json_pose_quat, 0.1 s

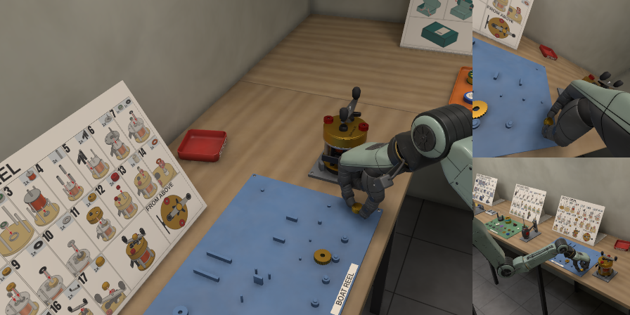R 676 3 19, 2 1 -100, 100 5 2, 7, tips 20 38 148, 21 73 150, 8 54 76, -14 51 67. Base. Camera 185 474 635, 73 -33 -60, -47 -88 -8
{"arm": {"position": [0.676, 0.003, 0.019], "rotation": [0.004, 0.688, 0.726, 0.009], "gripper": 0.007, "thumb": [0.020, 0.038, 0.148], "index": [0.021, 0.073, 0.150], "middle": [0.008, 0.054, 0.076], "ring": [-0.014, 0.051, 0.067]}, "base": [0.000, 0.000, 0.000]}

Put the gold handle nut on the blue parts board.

{"arm": {"position": [0.676, 0.004, 0.018], "gripper": 0.000, "thumb": [0.020, 0.045, 0.147], "index": [0.022, 0.066, 0.148]}}
